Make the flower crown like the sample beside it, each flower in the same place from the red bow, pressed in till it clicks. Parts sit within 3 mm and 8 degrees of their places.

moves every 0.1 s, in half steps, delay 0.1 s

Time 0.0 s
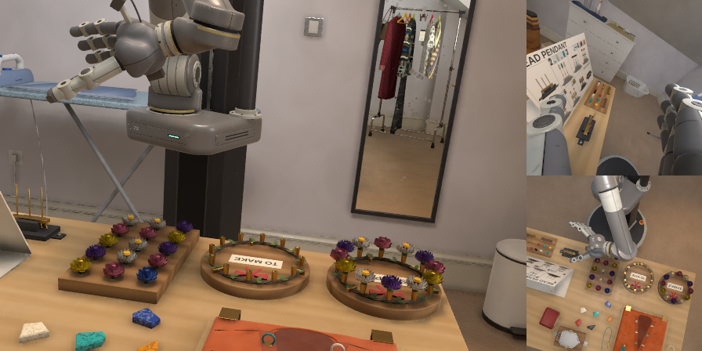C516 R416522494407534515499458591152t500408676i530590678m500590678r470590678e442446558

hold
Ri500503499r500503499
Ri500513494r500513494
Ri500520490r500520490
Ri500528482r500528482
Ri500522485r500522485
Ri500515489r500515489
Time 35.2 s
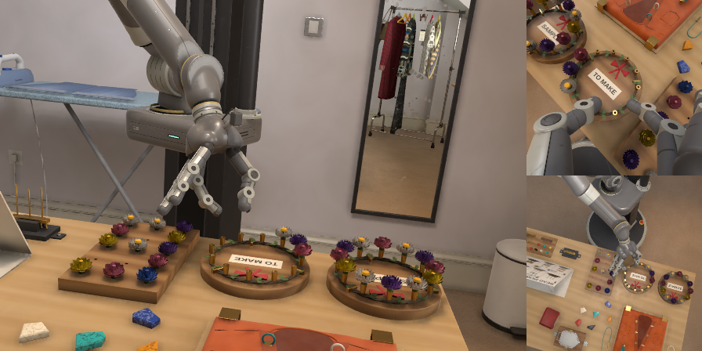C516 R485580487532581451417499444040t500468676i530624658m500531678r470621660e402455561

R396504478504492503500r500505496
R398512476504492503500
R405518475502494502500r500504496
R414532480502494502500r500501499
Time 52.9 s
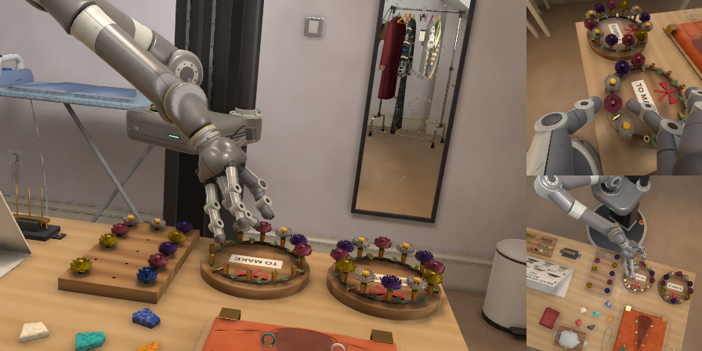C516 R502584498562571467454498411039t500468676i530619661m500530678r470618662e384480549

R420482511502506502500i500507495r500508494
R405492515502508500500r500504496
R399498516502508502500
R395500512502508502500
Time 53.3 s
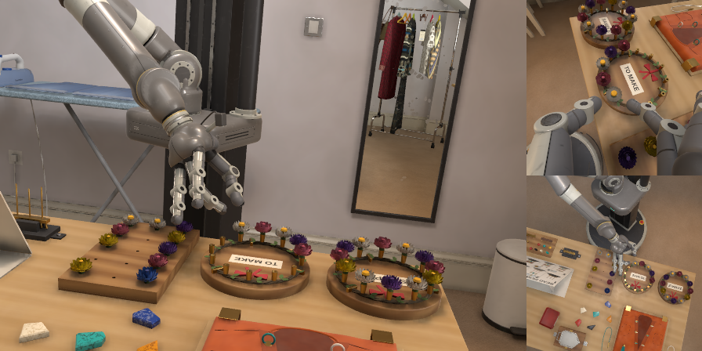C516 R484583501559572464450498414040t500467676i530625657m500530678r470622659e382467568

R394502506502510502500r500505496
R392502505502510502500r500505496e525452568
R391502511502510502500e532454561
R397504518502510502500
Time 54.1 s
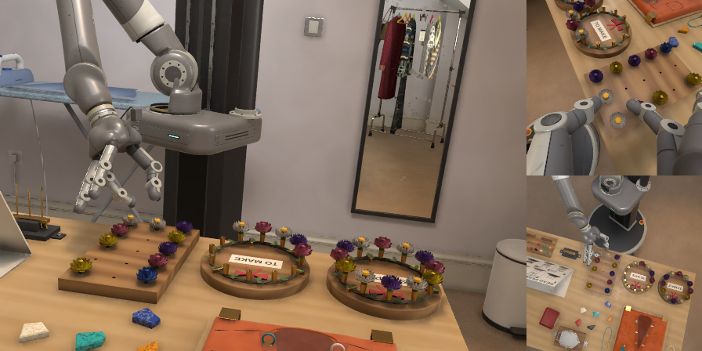C516 R441587508553574458439498421040t500467676i530624657m500530678r470625657e384457591

R475520505502502502500
R492512503
R498504500
R500500498500500500500
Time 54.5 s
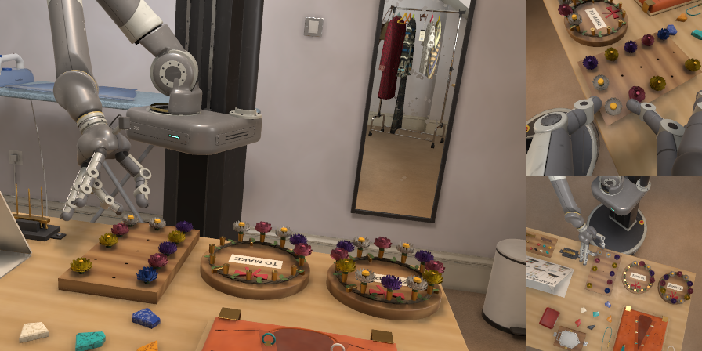C516 R438590508552574458438498421040t500467676i530624657m500530678r470625657e382458591

hold
R500500500
R500508500
R500520498
R500526498
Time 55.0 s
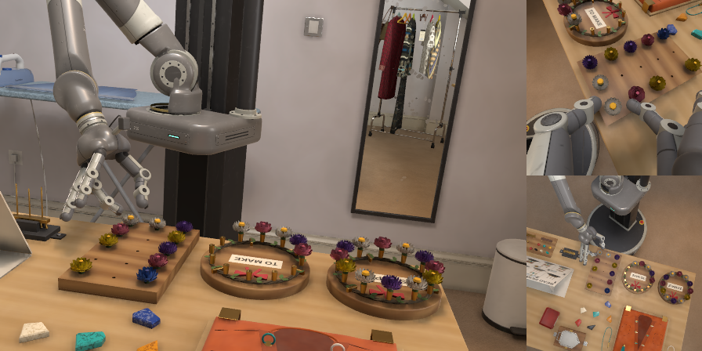C516 R438593508552574458438498421040t500467676i530624657m500530678r470625657e379461590

R500528500t500503500m500497500
R500522500t500505500m500496500
R500512500t500505500m500496500
Rt500505500m500496500
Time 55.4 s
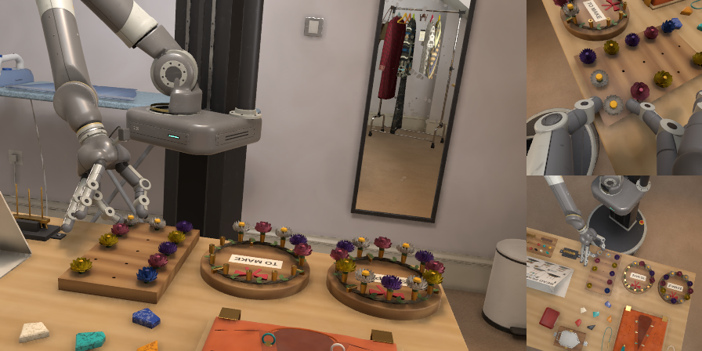C516 R438597508552574458438498421035t500470676i530624657m500528678r470625657e374466589

R502502502t500502500m500496500
Rt500502499m500497499
R500500500t500506498i500497503m500491497r500497502
Rt500510497i500493506m500485495r500493506
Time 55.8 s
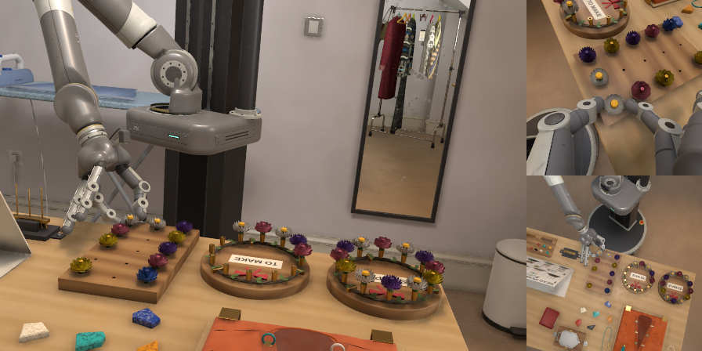C516 R438597508552574458438498421031t500472676i530624658m500526678r470624658e374467589

R500490500t500511496i500493506m500483494r500493506
R500478500t500512497i500492506r500492506
R502460498i500492506r500492506
R505442495t500511497i500492506m500483495r500492506
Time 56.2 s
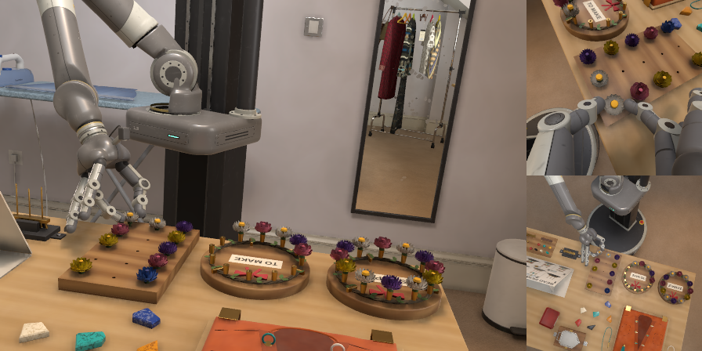C516 R438592508552574458438498422029t500473676i530615665m500525677r470614665e379461590

R518440484i500492505r500492505
R534450470i500492505r500492505
R551470453i500494504r500492505
R567486441i500493504r500492505
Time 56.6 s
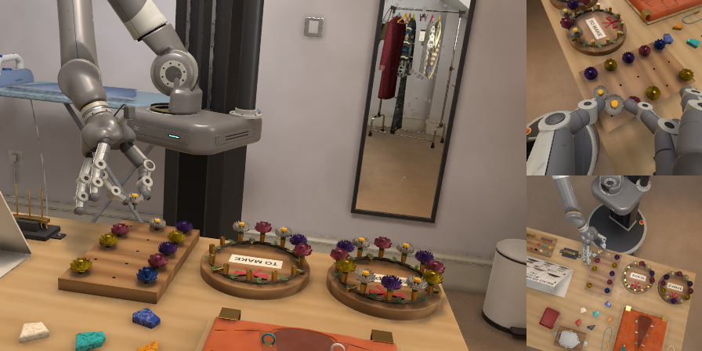C516 R443582503551575458438498422029t500473676i530606671m500525678r470606671e392452588

R576496434
R576498430i500497501r500496502
R578500430i500497501
R578500430i500497501
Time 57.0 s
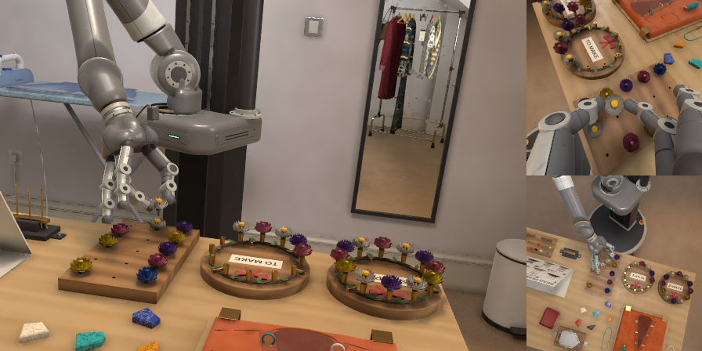C516 R460581489552574458438499421029t500473676i530601674m500525678r470599675e394455572

R578500430i500495502r500498500
R576500432
R576500432i500497501r500497501
R574502432
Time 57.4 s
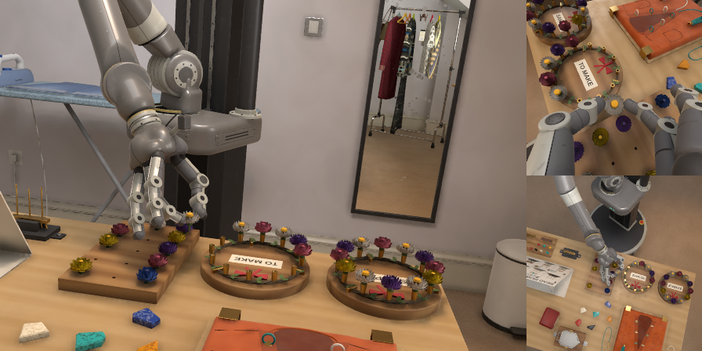C516 R479582471552574458438499421029t500473676i530596676m500525678r470597675e403458555

R565512440
R553522453
R532522470
R514516484
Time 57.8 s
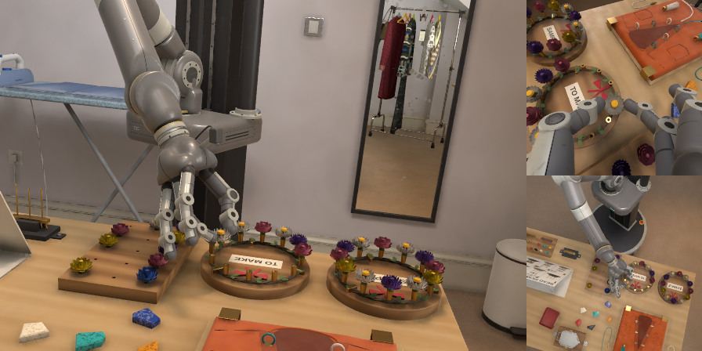C516 R491585461552574458438499421029t500473676i530595676m500525678r470596676e411463544

R505508493
hold
hold
hold
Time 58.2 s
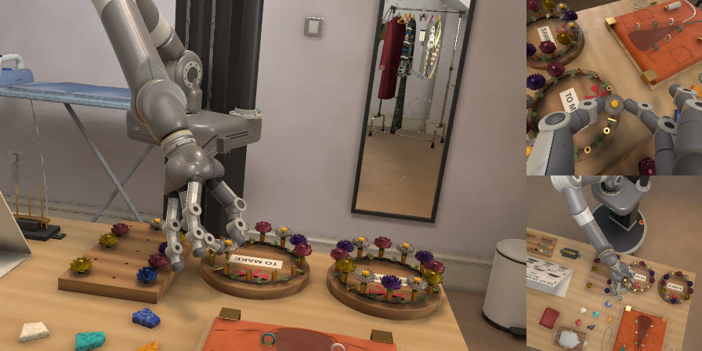C516 R492586460552574458438498421029t500473676i530595676m500525678r470596676e410465542

R498502500
R498506500
R498508500
R500510500
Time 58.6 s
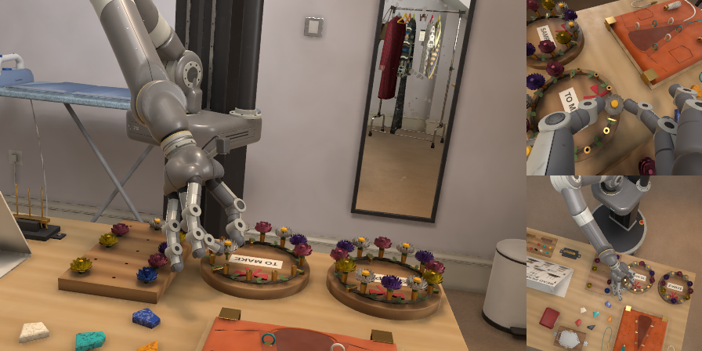C516 R492587460552574458438498421029t500473676i530595676m500525678r470596676e409466542

R500512500
R500512500
R500510500
R500510500
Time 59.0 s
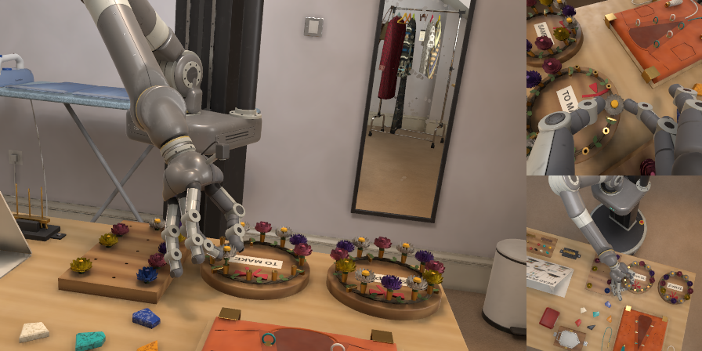C516 R491590460552574458438498421029t500473676i530595676m500525678r470596676e407469540

R500508500
hold
hold
R500510502
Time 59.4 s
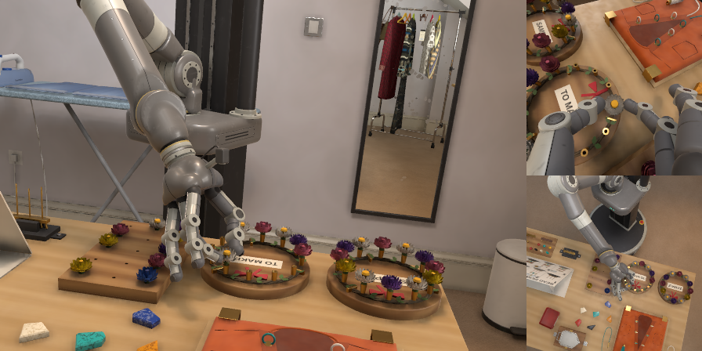C516 R491591460552574458438498421029t500473676i530595676m500525678r470596676e406470539

R500518502t500514495m500477491r500499500
R500516500t500515495m500476491
hold
R498504500t500515495
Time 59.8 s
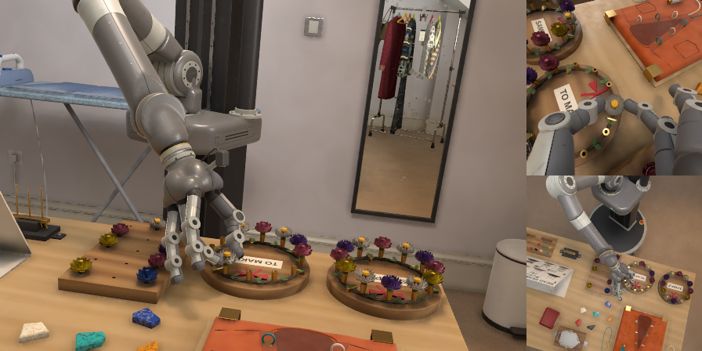C516 R492592460552574457438498421028t500474675i530595676m500525677r470595676e404473538

R498492500
R500492500
hold
hold
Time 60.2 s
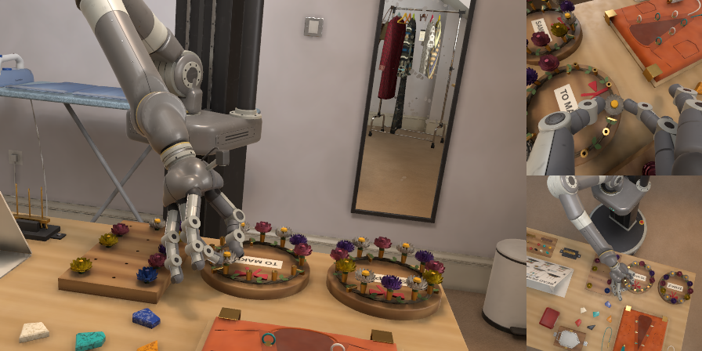C516 R492592460552574458438498421028t500473676i530595676m500525677r470595676e406471539

R500496502t500508497m500488496
R500498502t500501500m500499500
Rt500498500m500501500
Rt500497500m500502500
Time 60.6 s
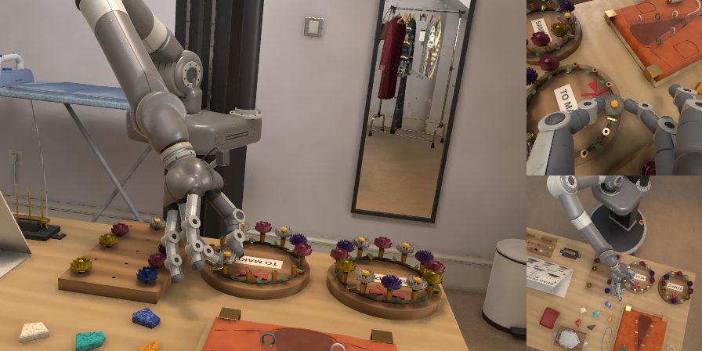C516 R492592460552574457438498421031t500472676i530595676m500527678r470595676e405471539

Rt500497500m500503500
R498500500t500497500i500502499r500502499
hold
R493492505502504502500t500498500i500514493r500514493
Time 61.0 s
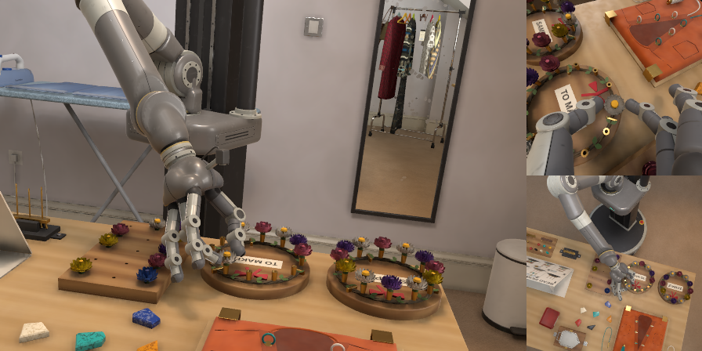C516 R491592460552574458438498421037t500469676i530595676m500529678r470595676e405471539

R484480512503508505500i500517491m500501500r500520489
R469472520507512507500i500516490r500517490
R456470528509518509500t500499500i500516489r500515489
R445478535512524514500i500513490r500511491
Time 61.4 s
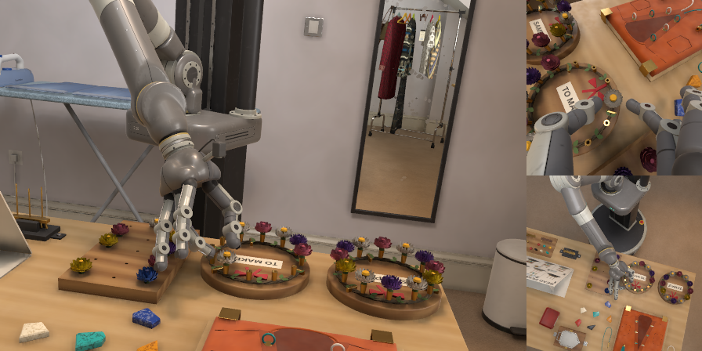C516 R486587463546578457433499426039t500468676i530612667m500530678r470614666e415459547

R436490540516526514500i500510492r500509493
R436494538516526514500e610442552
R436500538516526514500i500504496r500503498e589462543
R441512532514524512500e569480526
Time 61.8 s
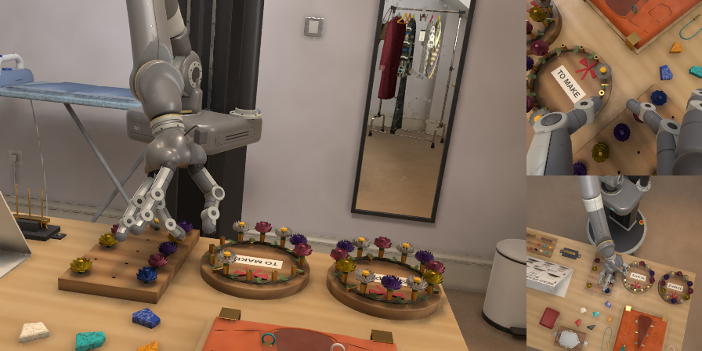C516 R471585472528587459418499442039t500467676i530621661m500530678r470624657e435446558

R454522526513520510500i500503497
R471524518509512507500
R484518510505506505500
R491512505i500503497
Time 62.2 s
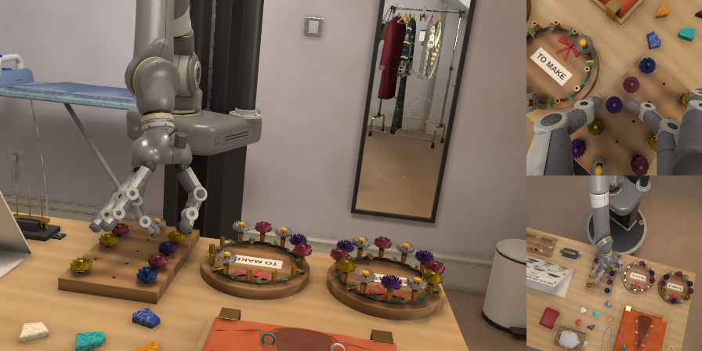C516 R464589476520590462413499451040t500467676i530620662m500530678r470625657e442446559

hold
R500502502500500500500i500503497
Ri500503497
R500500500i500503497
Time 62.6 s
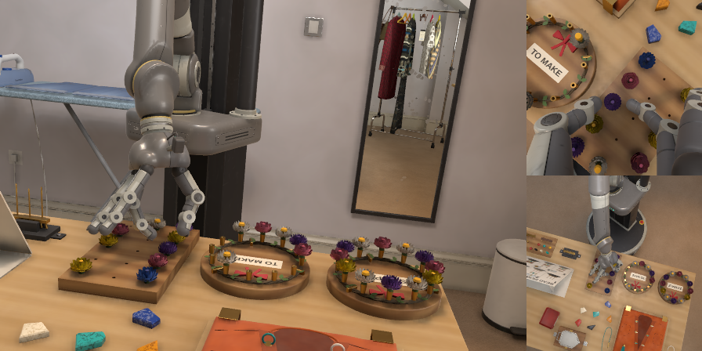C516 R463590477519591462413498451040t500467676i530618663m500530678r470625657e442446558

Ri500503497
R502510500
R502522502i500505496
R500528502
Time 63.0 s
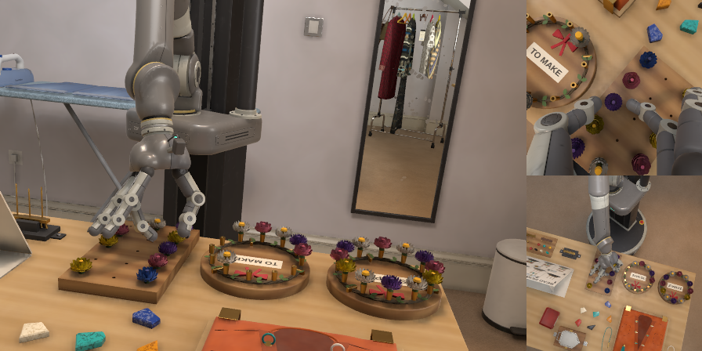C516 R464592477519591462413498451040t500467676i530616664m500530678r470625657e440447556

R500526500t500504500i500509492m500496500
R500520500t500505500m500495500
R500512500t500505500
R500506500t500505500m500495500
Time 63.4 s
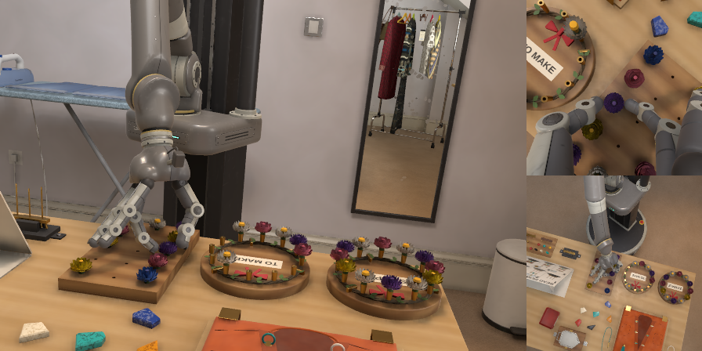C516 R464597477519591462413498451032t500471676i530621660m500527678r470625657e436450552

Rt500502499i500503497m500497499
R500500500t500505498i500501499m500490497r500497502
Rt500509497i500497503m500484495r500493506
Rt500511497i500493505m500482494r500492507
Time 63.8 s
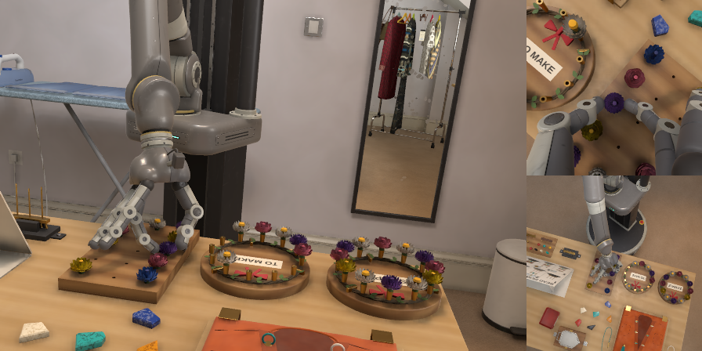C516 R464597477519591462413498451029t500472676i530619662m500525678r470621660e436450552

R500490500t500512496i500492506r500492506
R500478500i500492506r500492506
R502456500i500492505r500492506
R506440497t500511497i500492505r500492505
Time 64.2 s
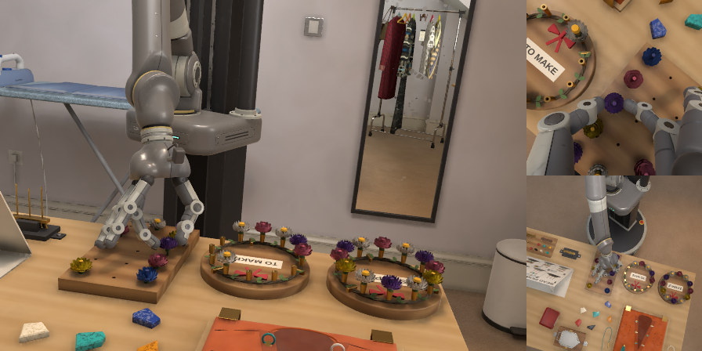C516 R464592477520591462413499451029t500473675i530610669m500525678r470613667e440447557

R520434489i500495503m500483494r500492505
R535442483i500494503
R552460473i500494503r500494504
R568478463r500494503
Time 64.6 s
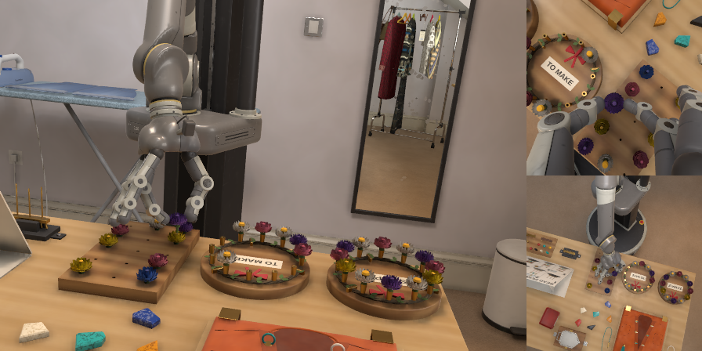C516 R471579473520590462413499451029t500473675i530602673m500525678r470605672e452443564

R576492458i500495503
R578498458i500495502r500498501
R578500460r500497501
R576500458
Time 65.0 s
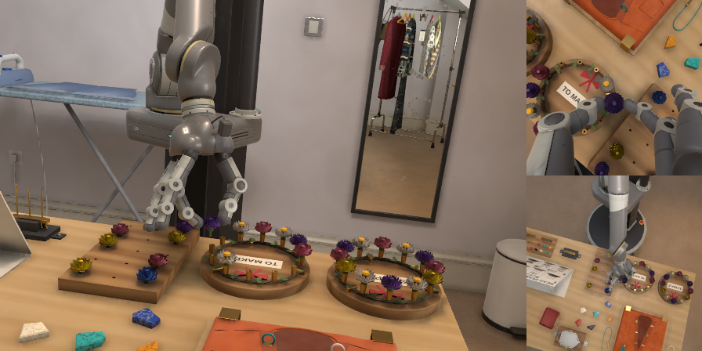C516 R488578464519591463413498451029t500473675i530596676m500525678r470600674e463447559

R570504461i500498501
R561512468r500497501
R541524479
R524532489
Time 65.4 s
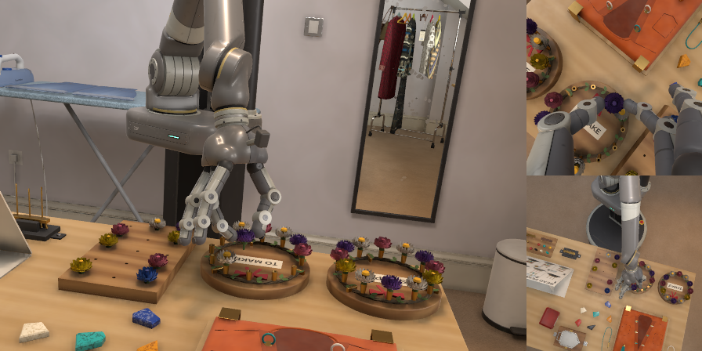C516 R501581456519591463413498451029t500473675i530594677m500525678r470595676e472453554

R511528495
R502518498
R500508500
hold
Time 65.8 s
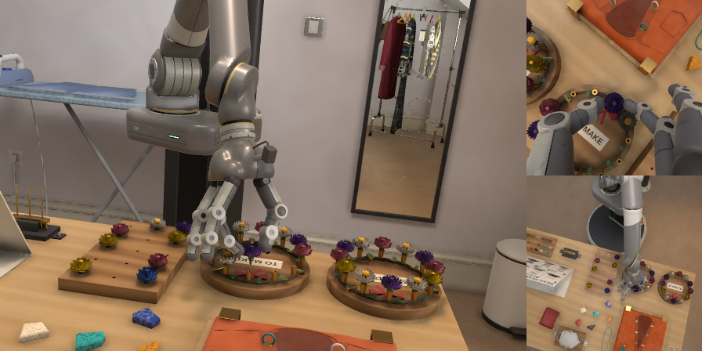C516 R503586456519591462413498451029t500473675i530594677m500525678r470595676e473455551

hold
R498500500
R498504500
R498510500
R500512500
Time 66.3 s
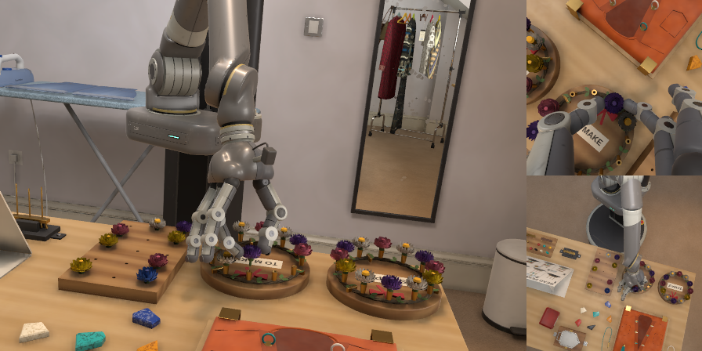C516 R502587456519591462413498451029t500473675i530594677m500525678r470595676e473455550

R500510500
R500510500
R500512500
R500512500
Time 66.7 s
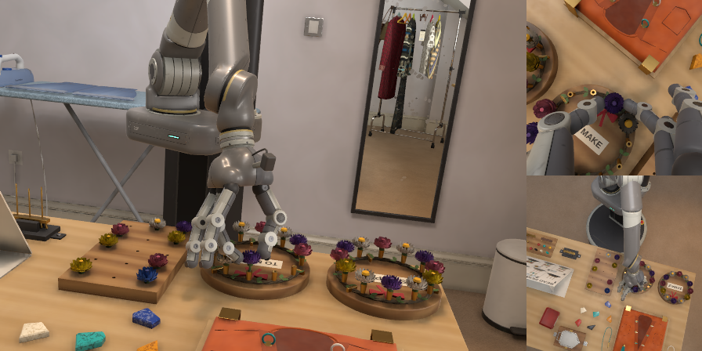C516 R502590455519591462413498451029t500473675i530594677m500525678r470595676e473456549

R500510500
hold
hold
hold
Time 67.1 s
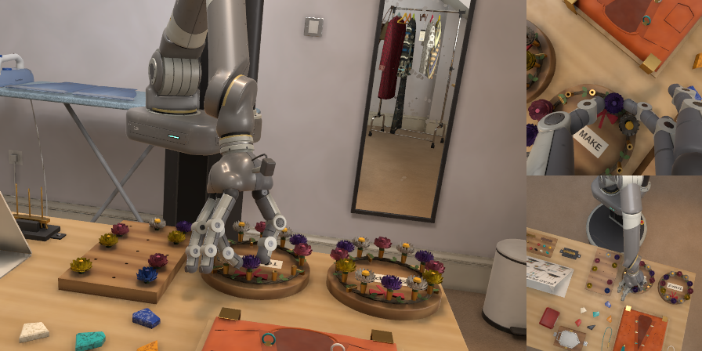C516 R502591455519591462413498451029t500473675i530594677m500525678r470595676e473457548

R500510502t500515495m500477491
R500518502t500516495m500476491
R500518500
hold
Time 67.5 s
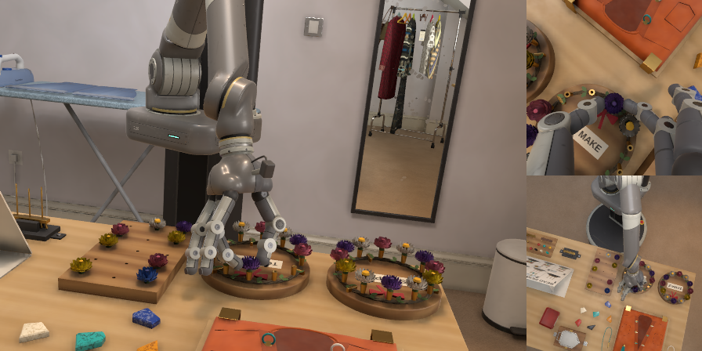C516 R502592455520590462413498451028t500473675i530594677m500524677r470595676e472457547

R500504500
R500494500
R500494500
R500494500
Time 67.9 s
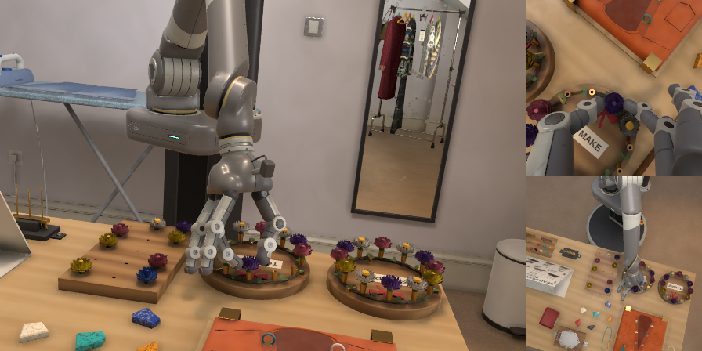C516 R502591455519591463413498451028t500473676i530594677m500524677r470595676e473457548

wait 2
R500498500t500508497m500488496
R500500500t500500499m500499500
Rt500498500m500501500
Rt500497500m500503500
Rt500497500m500503500
hold
